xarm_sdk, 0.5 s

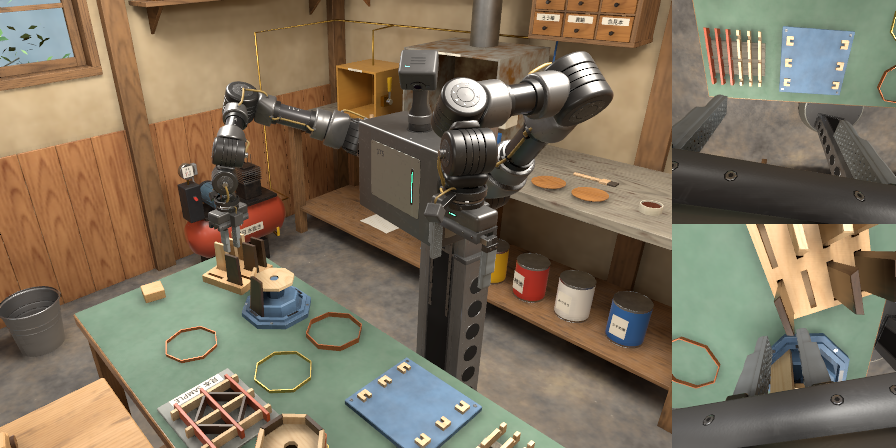R 527 -263 160, 3 0 -100, -94 -34 -3, 27. L 380 506 425, 0 0 -100, 0 -100 0, 110. Base. Camera 973 1084 920, -46 -77 -45, -85 53 -3
right.set_servo_cartesian([526.8, -263.4, 159.9, -178.2, -0.4, -70.0])
right.set_gripper_position(206)
left.set_servo_cartesian([380.2, 506.1, 424.5, 179.9, 0.0, 0.0])
left.set_gripper_position(850)
base.move(0.0, 0.0, 0.0)

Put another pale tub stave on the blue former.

right.set_servo_cartesian([529.1, -363.4, 157.8, -179.9, 0.1, -63.3])
left.set_servo_cartesian([380.2, 506.2, 424.5, 180.0, 0.0, 0.0])
